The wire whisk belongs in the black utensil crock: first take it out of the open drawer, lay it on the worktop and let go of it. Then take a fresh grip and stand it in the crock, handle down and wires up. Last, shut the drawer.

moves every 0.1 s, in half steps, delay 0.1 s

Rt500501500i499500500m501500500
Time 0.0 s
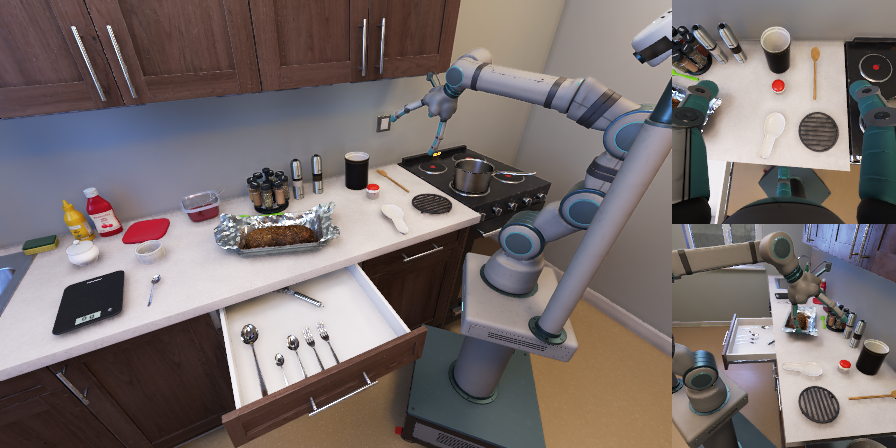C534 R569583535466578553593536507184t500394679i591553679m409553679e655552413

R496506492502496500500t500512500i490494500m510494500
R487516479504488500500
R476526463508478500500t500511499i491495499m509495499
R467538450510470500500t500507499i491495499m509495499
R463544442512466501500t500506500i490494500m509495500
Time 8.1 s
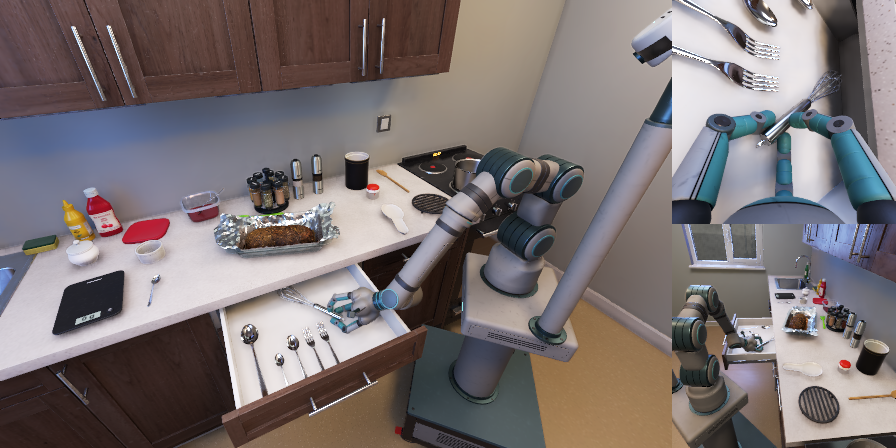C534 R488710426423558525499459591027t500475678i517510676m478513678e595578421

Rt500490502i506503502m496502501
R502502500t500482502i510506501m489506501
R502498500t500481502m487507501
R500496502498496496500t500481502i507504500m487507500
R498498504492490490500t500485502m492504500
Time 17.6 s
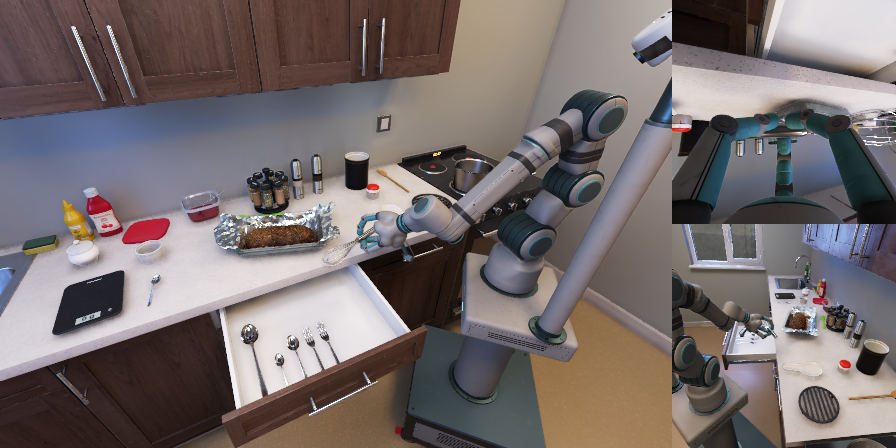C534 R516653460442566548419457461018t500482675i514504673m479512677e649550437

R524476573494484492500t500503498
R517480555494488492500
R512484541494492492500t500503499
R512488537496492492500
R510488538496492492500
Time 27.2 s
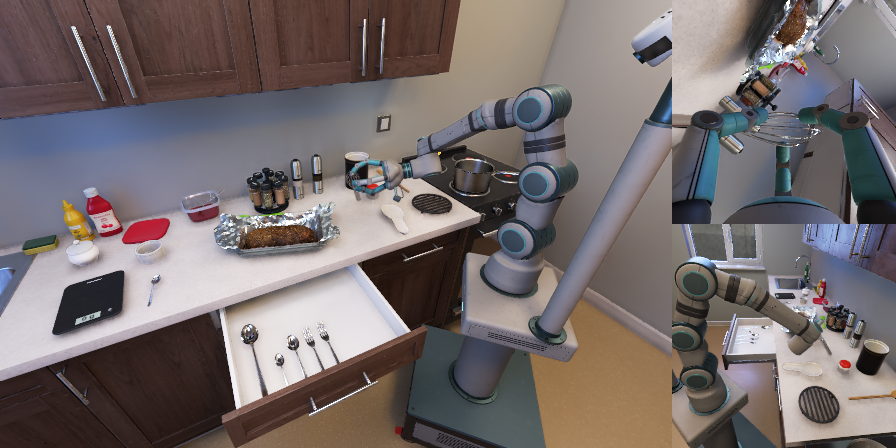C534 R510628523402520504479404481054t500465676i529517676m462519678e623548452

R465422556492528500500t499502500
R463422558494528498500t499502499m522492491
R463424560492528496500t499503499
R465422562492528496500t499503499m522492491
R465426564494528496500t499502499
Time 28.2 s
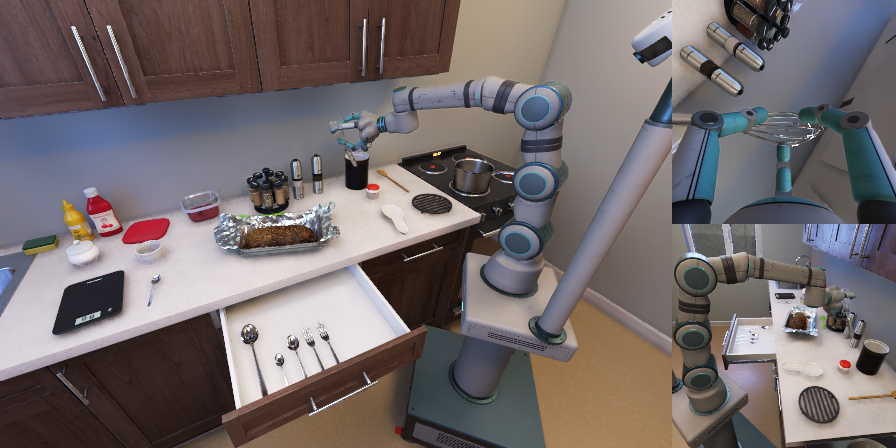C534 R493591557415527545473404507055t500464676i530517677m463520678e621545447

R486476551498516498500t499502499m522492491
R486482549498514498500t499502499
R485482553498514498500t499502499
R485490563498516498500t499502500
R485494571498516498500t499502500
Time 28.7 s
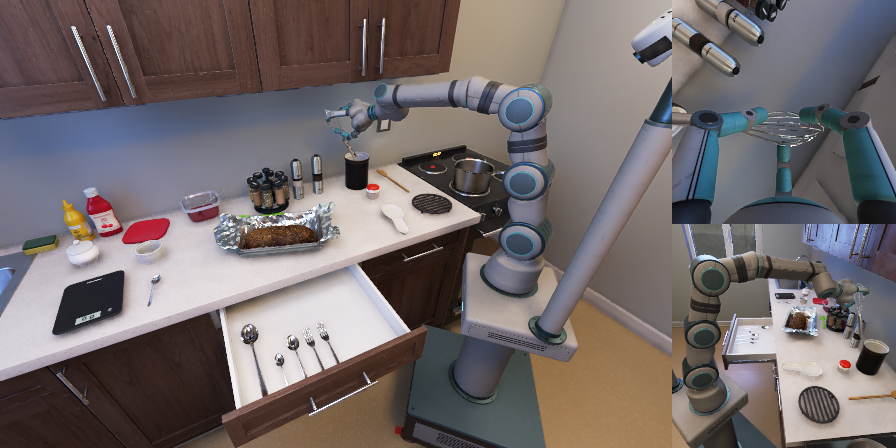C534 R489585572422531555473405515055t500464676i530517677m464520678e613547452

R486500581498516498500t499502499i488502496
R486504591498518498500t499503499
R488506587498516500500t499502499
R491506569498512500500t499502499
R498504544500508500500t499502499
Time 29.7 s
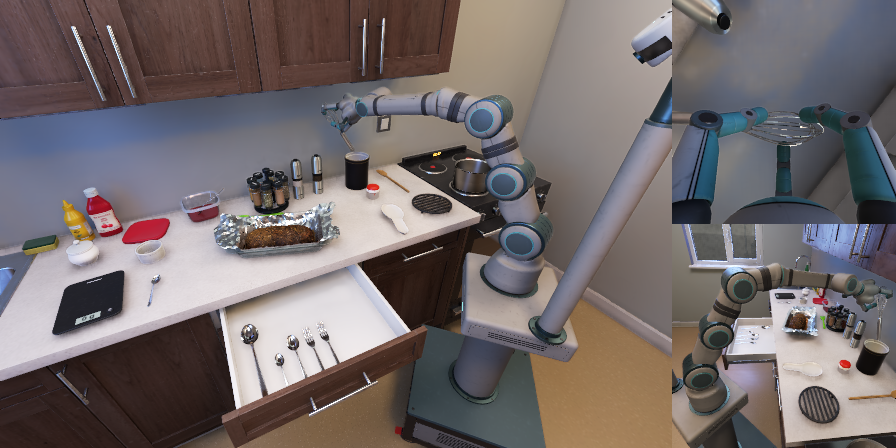C534 R485585598433534566474406523055t500464676i530517677m464520677e599556467

R521514521490506504500t499502500
R532526530482508507500t499502499
R536532538478508509500t499502499
R540542544477510511500t499502499i488501496
R540552548473512513500t499502499
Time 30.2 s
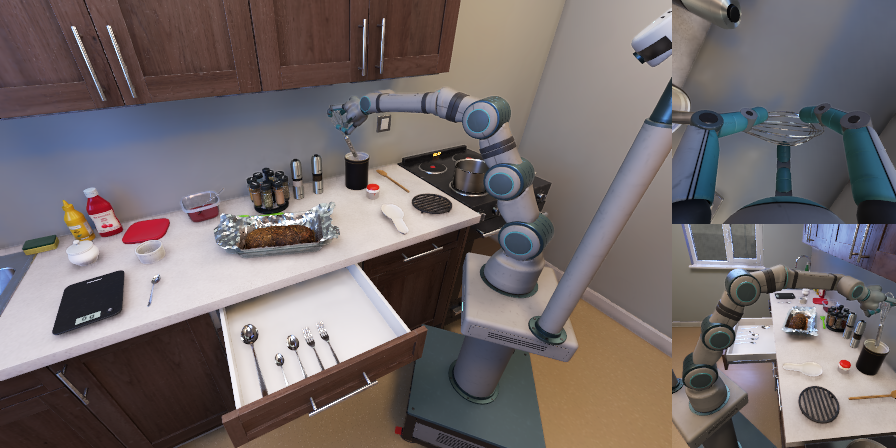C534 R493592606435539565482409537055t500464676i530517677m464520677e599558470

R540560548471514513500t499502499
R540566546471514513500t499502499
R534568534477510511500t499502499
R527572519484506507500
R518566507492504502500t499502500
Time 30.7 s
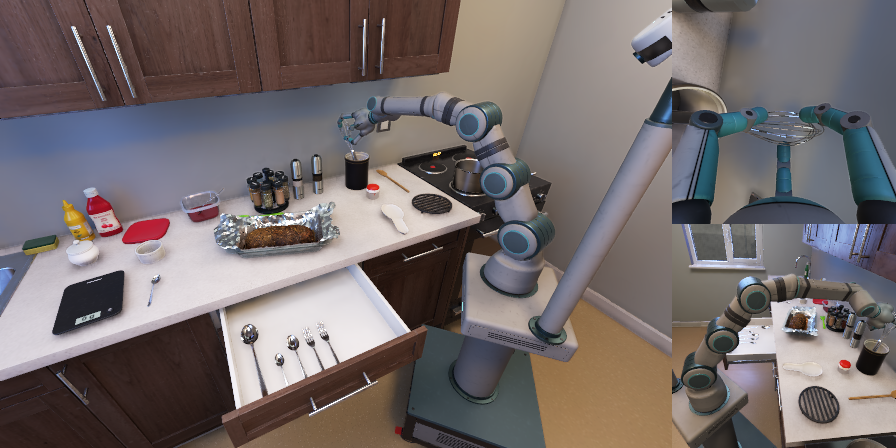C534 R503610617437547562498419559055t500464676i530517677m464520677e598563480

R512554499t499502500
R508542496t499502500
R506534496t499502499
R504520496t499502499
R502508498498500500500t499502499i487501496m522492491
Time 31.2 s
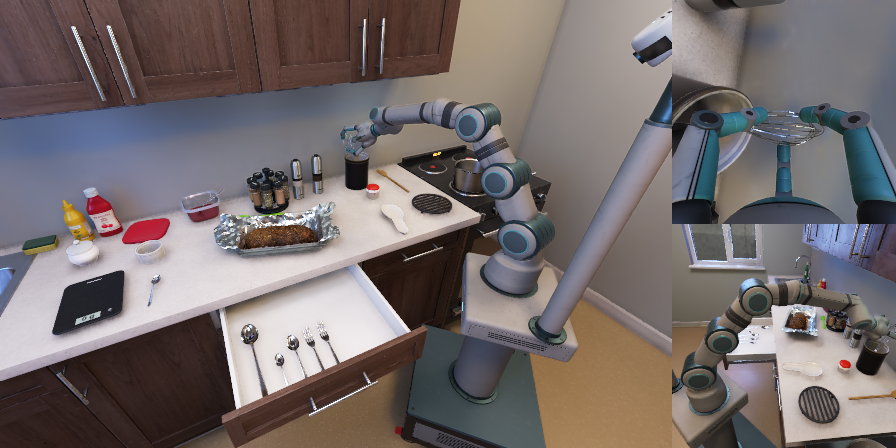C534 R506623616437548562500421561055t500464676i531517677m465520677e599564482

Rt499502500
Rt499502500m521492492
Rt499501500
Ri493500498m511496497
R500498500t500500499i500499500m500499500
R500496500t500498500i502501500m498501500
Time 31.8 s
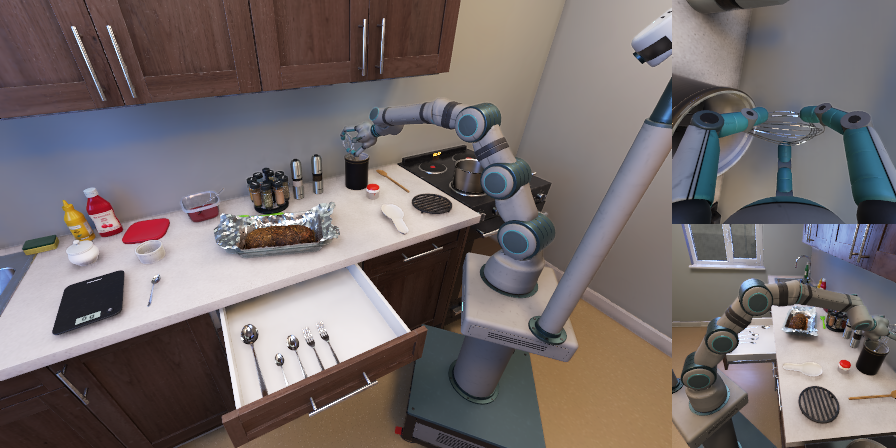C534 R506623616437548561500421562055t500465676i531518677m465521677e599564482

R500492500t500495500i504503500m497502500
R500492500t500487501i512508501m491505500
Rt500486502i513508501
Rt500489502m493503501
Rt500494502i506504501
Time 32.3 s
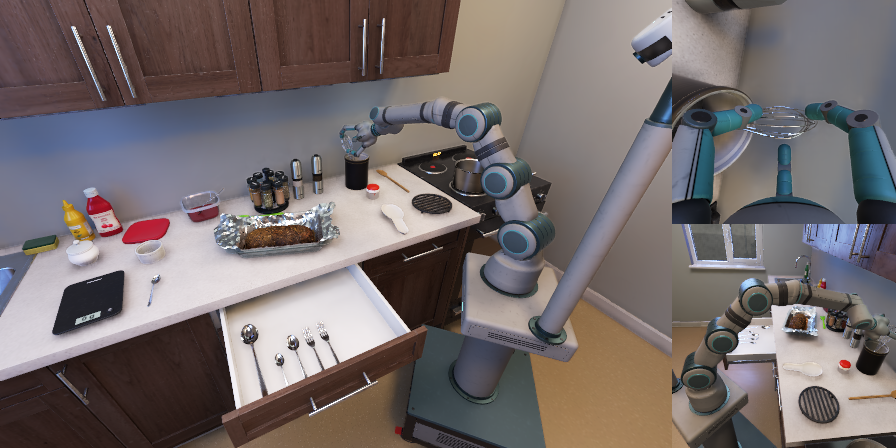C534 R506622616437548561500421562076t500453677i541523678m457525678e599564481

R500498500t500497501m498501501
R506492494
R515484483t500499500
R529472471t500499500
R542460456
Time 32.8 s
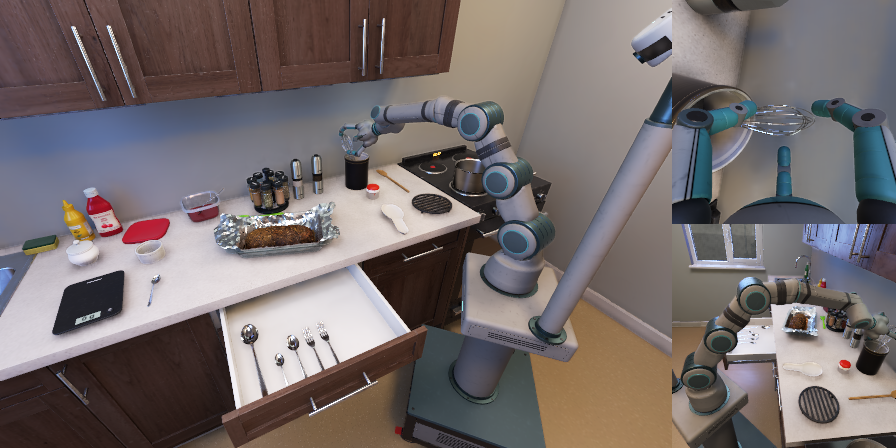C534 R507620615437548561500421561087t500447679i546527679m454527679e600562480

R545458438502498496500t500505500i496498500m504497500
R538468418506494492500
R521482405507490488500t500505500i496498500m504497500
R505498398511486481500t500505500i496498500m505498500
R493514396513486477500t500505500i496497500m505498500
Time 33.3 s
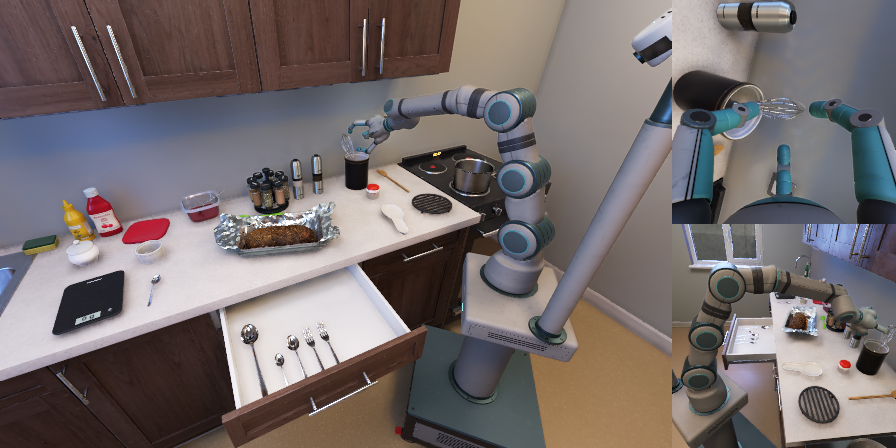C534 R517611596437548561494419558079t500451679i543525679m457524679e612551463

R489518396513486477500t500505500i496497500m505498500
R487516407511486481500t500505500i496497500m504497500
R488514424509488486500t500505500i496498500m504497500
R491512438507490488500t500505500i496498500m504497500
R491510442507490488500t500505500i496498500m504498500
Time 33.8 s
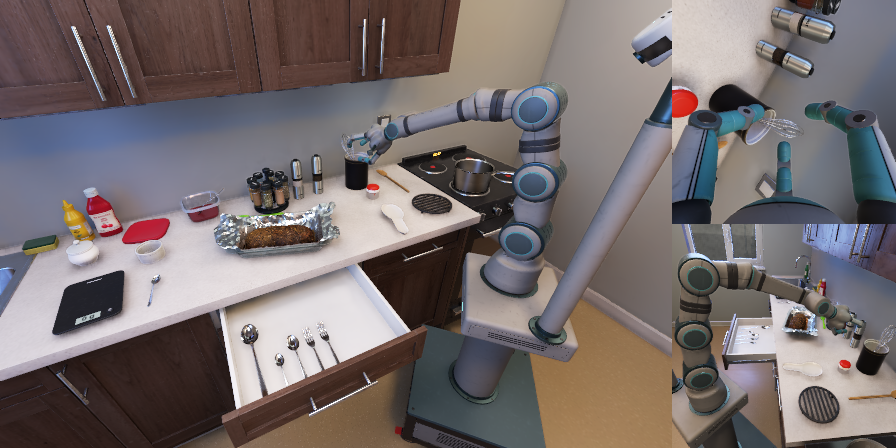C534 R515616570439553559472416546064t500459679i537521679m464521679e620546447

R491510440507492488500t500505500i496498500m504498500
R489512438507492488500t500505500i496498500m504498500
R489512436507490488500t500505500i496498500m504498500
R488514426509488488500t500505500i496498500m504498500
R490518410511486483500t500505500i496498500m504498500
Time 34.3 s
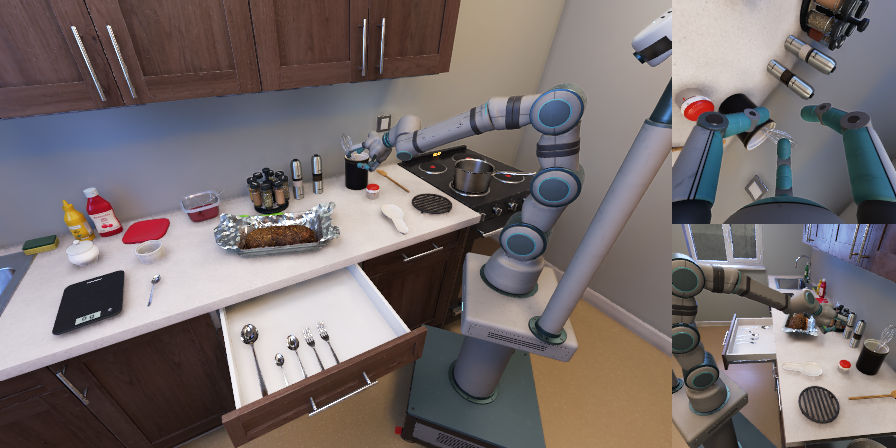C534 R512619553440556557458417537051t500467679i532518679m469518679e627546439

R489520398513484479500t500505500i496498500m504497500
R489522394513484479500t500505500i496498500m504497500
R491524396513484481500t500505500i496497500m504497500
R493524396513482481500t500505500i496497500m505498500
R495526396513484479500t500505500i496497500m505498500
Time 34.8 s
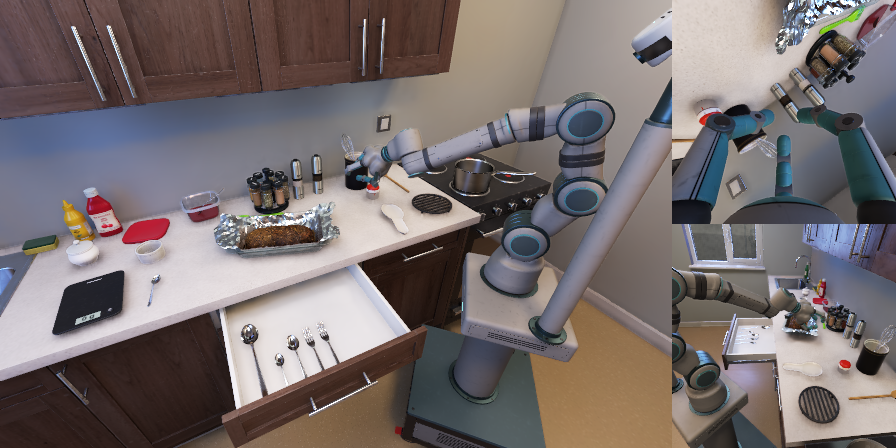C534 R510624526443559557440423520037t500474679i526515679m475514679e639550432

R497528396511484479500t500505500i496498500m505498500
R499528398511484481500t500505500i496498500m505497500
R501528398511484481500t500505500i496498500m505497500
R503528398511484481500t500505500i496498500m505497500
R505530398511484481500t500505500i495498500m505497500
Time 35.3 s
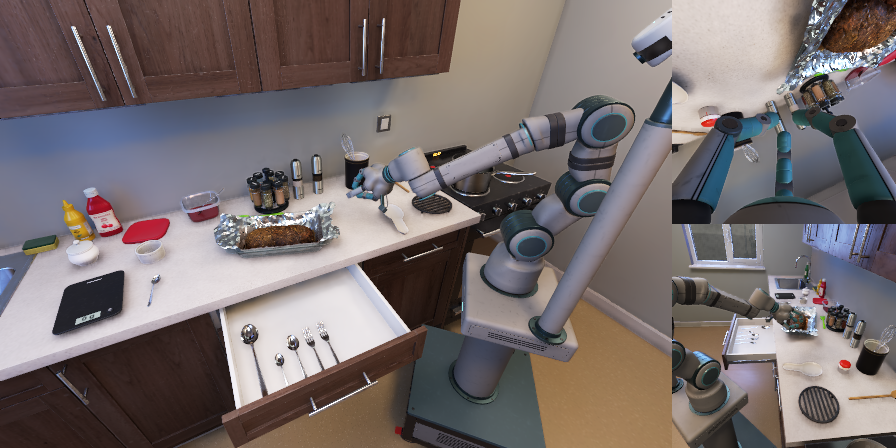C534 R509631497446562557425434500022t500482679i521512679m482511679e647551432

R507532398511484481500t500505500i495497500m505497500
R509532397511486483500t500505500i495497500m505497500
R513532399511486483500t500505500i495497500m505497500
R513534399511484483500t500505500i495497500m505497500
R515536399511484483500t500505500i495497500m505497500
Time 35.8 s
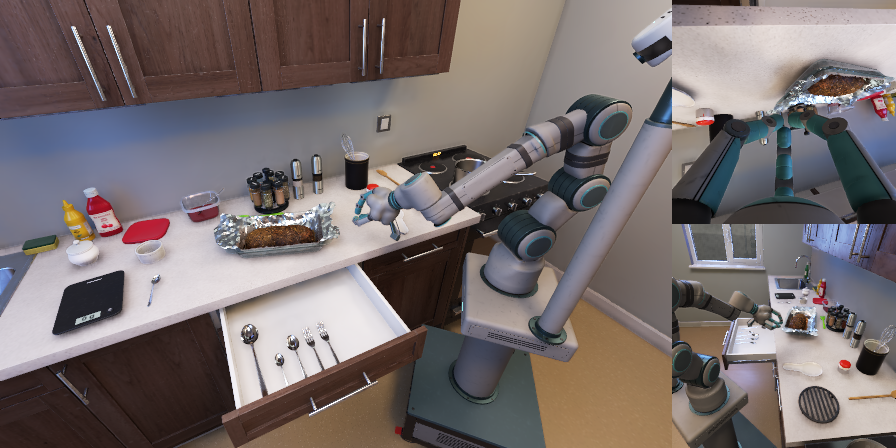C534 R512640469447563557417447482007t500490679i514508679m489507680e648552437

R517536401511486483500i495497499m505497499
R519538401509486484500i495497499
R521540401509486484500m503497498
R521538403511486483500t500506497i495497497m507495496
R521538403511486483500t500505497
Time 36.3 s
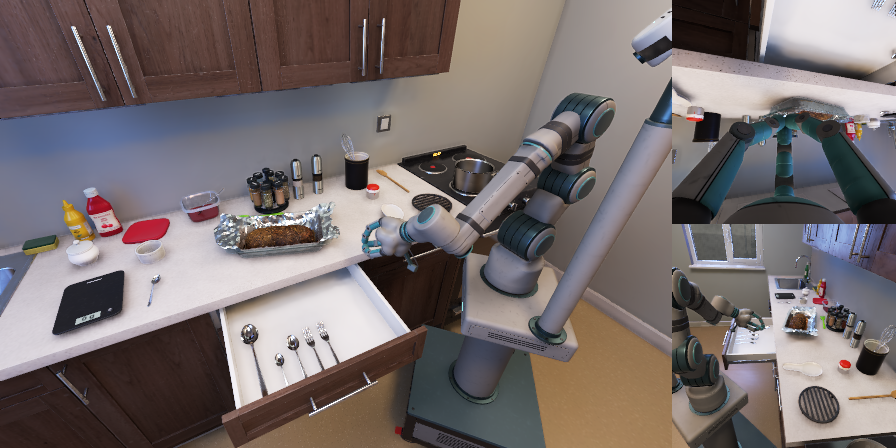C534 R517649441448563557414462464000t500492680i510506680m491506681e640551439

R521540401509486484500
R521540401509486486500t500505497i495497497m507495496
R523540401511486485500
R523538401511486483500m506496496
R523538401509486484500t500504497
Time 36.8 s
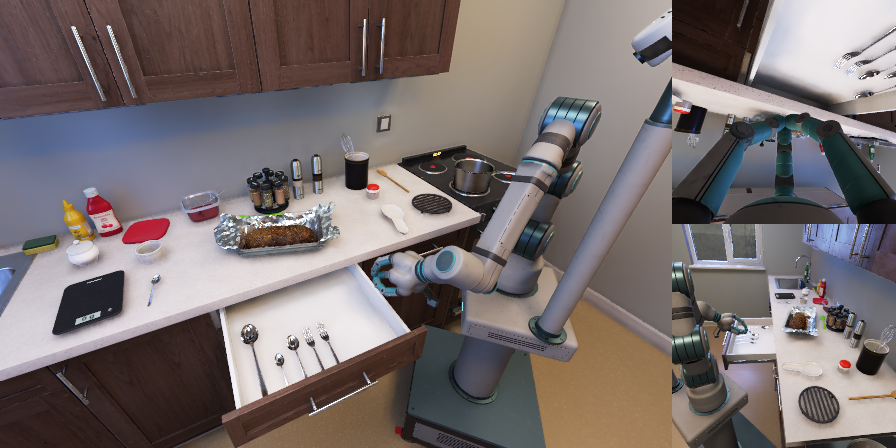C534 R523660414449563558416478450000t500492680i509506679m492505680e628551430

R521540401509486484500
R521540401511486483500
R523538403511488483500
R523542405511488485500m506497497
R520550409509486486500
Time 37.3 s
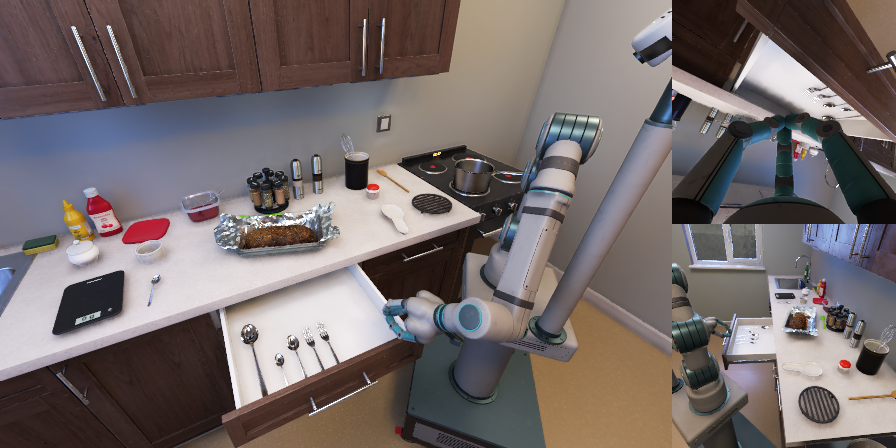C534 R530670387450564559422496438000t500492679i509505679m492505680e618556411

R514562423507488488500t500504498
R509574443508490490500
R505588470506492492500i496498497m505497496
R498598492
R494598506498498498500
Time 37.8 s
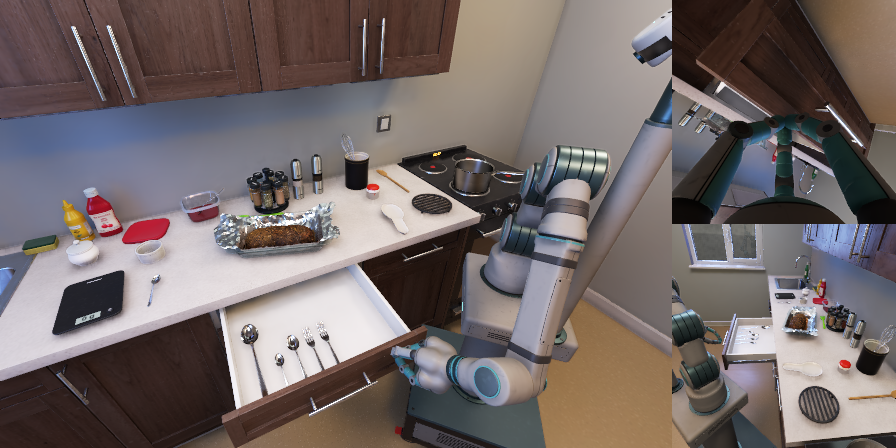C534 R533688369450563560429510430000t500492679i509505679m492505680e612567391

R493592516
R493574516t500503498
R495554512m505498497
R496530506
Rt500503498
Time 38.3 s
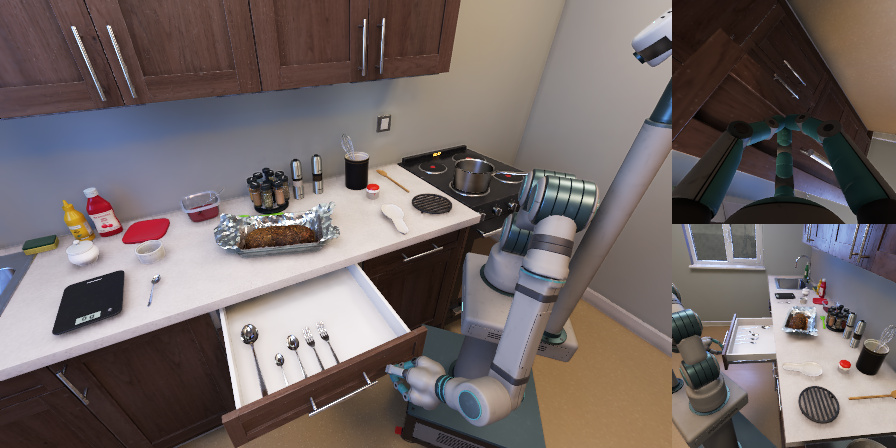C534 R532711372451564559429510430000t500492679i509505679m492506679e605579382

hold
hold
R500500500
R498500502
R493500512
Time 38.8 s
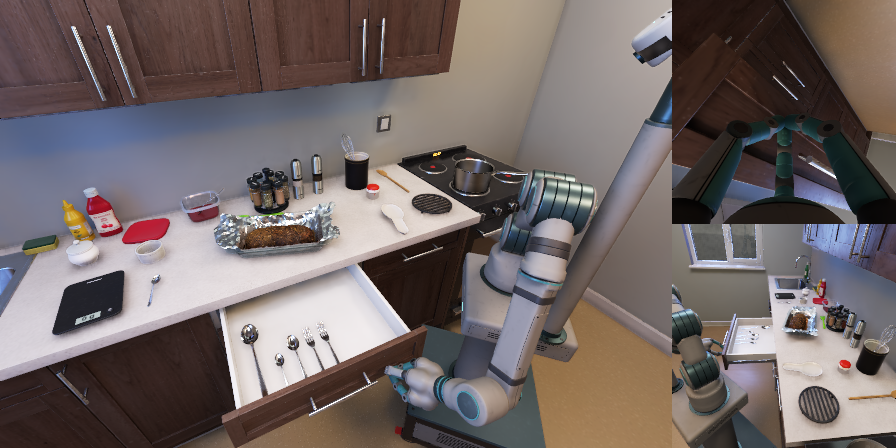C534 R532712373450564559429510430000t500492679i509505678m492506679e605579382

R487498525
R484498535502500500500
R482500545t500505498i493496497m508495496
R475500557504502504500t500510495i487492492m515491491
R469500570506502506500t500514492i482489487m520488486
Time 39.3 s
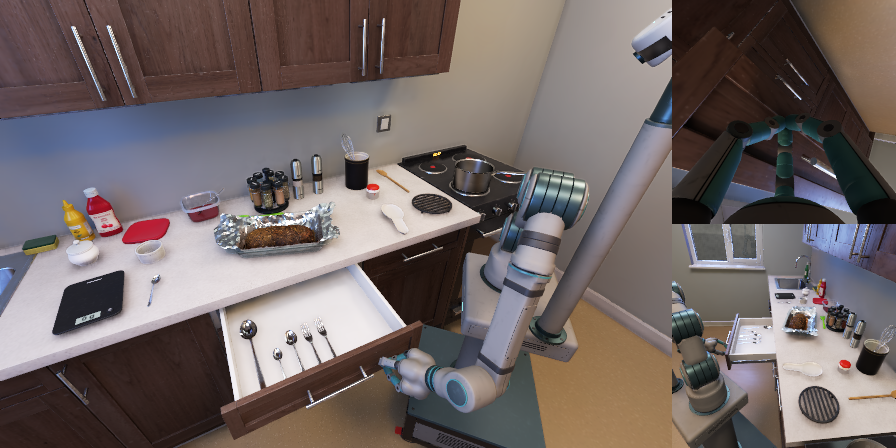C534 R527712381450564559429510430000t500493678i509506679m492506679e603578385

R462500584506502506500t500514492m519488486
R458500592506502506500t500514492m519487486
R457498598508502506500
R455498598508504508500t500514492
R455500598508504508500t500515492m520486486e460504534
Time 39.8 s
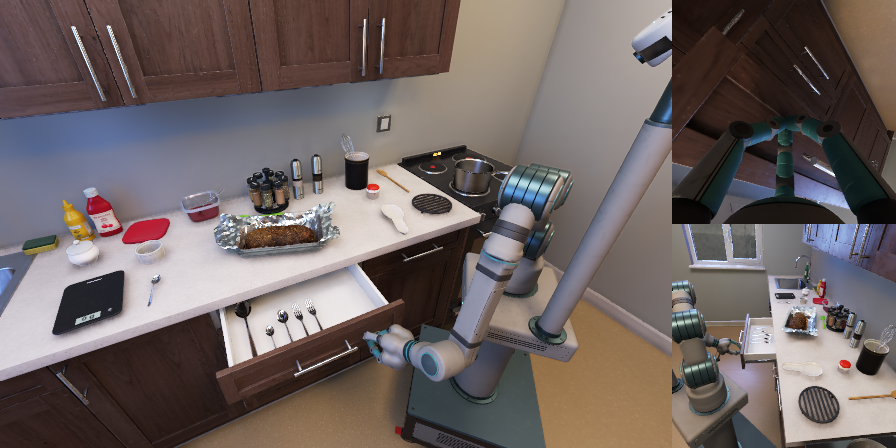C534 R515712406449557565427510433000t500494678i508506678m493506679e594578396

R457500596508502506500
R458498592506502506500
R460498588506502506500
R464498580i482489488
R467498572504500504500
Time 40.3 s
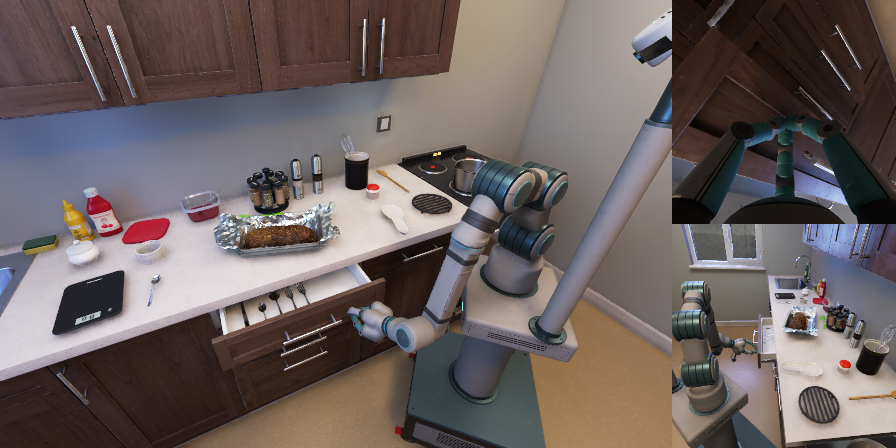C534 R505711428448552568425511435000t500494678i508506678m494506680e586579405

R469500568t500512493i485490490m517488488
R469500568t500514492i483489488m519487486
R469498570m519486486
R469498568
R471500563
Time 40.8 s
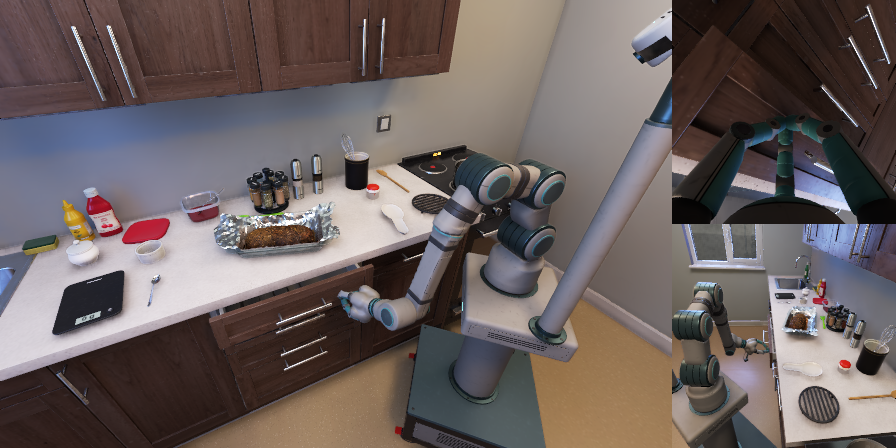C534 R497711446448550569425511435000t500494678i508506679m494507680e581579416

R473500557i482489487
R478500545
R484500535t500513492i484490489m518487487
R487500529t500509495i489493493m513490491
R487498527t500508496i491494494m511491493
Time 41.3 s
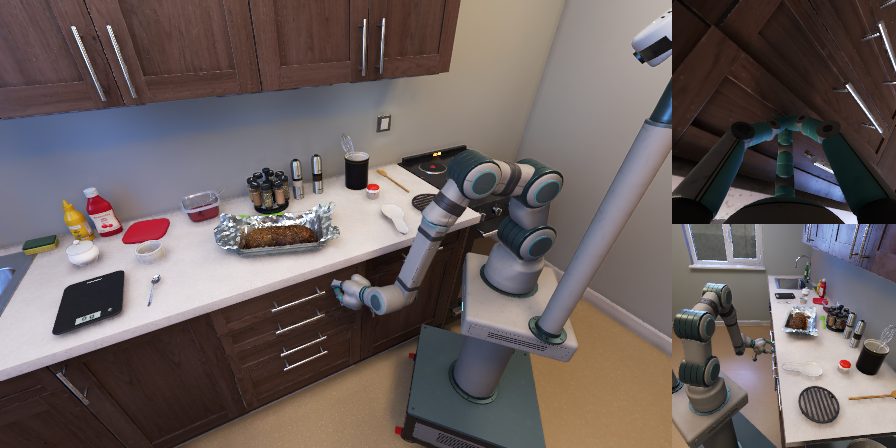C534 R491711459448550569425511435000t500494679i508506679m493507680e578580424

R487498525t500507497i492494495m510492494
R489500521t500508496i491494494m511491493
R493498516t500509495i489492493m513490491
Rt500510494i487491491m514488490
Rt500511494i485490490m516487489
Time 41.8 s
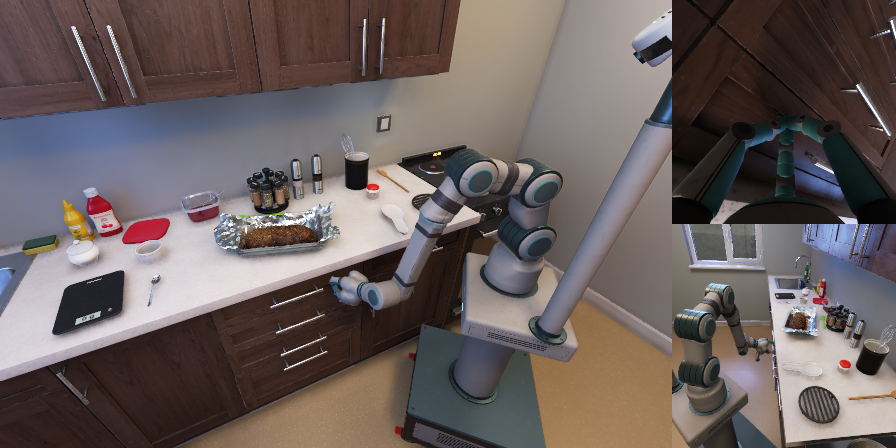C534 R489711463447550569425511434000t500495678i509507679m494508680e577581427

Rt500512493i483489488m517486487
R492498510t500513492i481488487m519485485
R498492498
R507482480i482488487m518485486
R522474451t500504496i491493492m510491491
R533468430t500484502i507503498m491502498
R534464424t500481500i518510500m483507499
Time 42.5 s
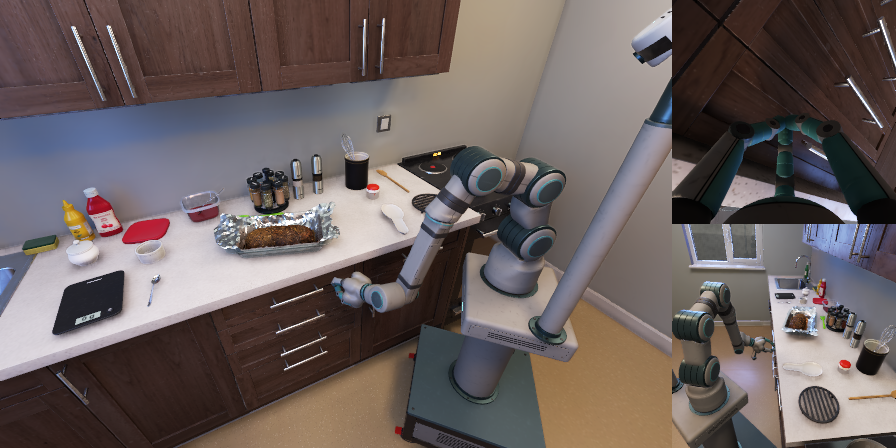C534 R492707456447550569425511435000t500493678i509505678m493506679e580578424

R535468428t500480501i519511502m481510501
R527474445t500485500m484509502
R518482463i507504501
R509492482m496502500
hold
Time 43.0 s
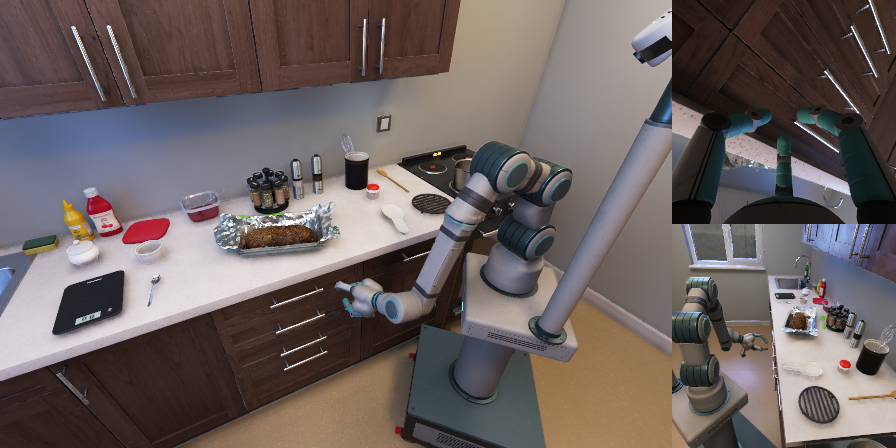C534 R499700441447550569425510435043t500469679i528516679m473516679e588572416

R500500498
hold
hold
hold
hold
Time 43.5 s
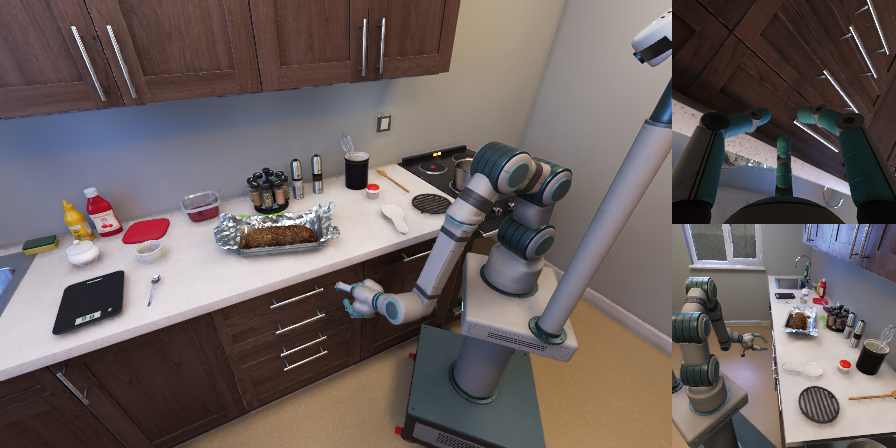C534 R499700440447550569425511435045t500468679i528516679m472516679e588572415

hold
hold
hold
hold
hold
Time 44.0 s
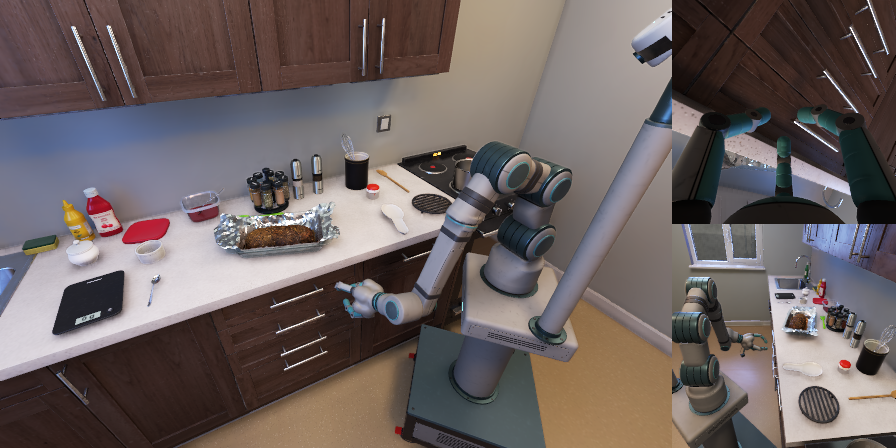C534 R499700440447550569425511435045t500468679i528516679m472516679e588572415

done
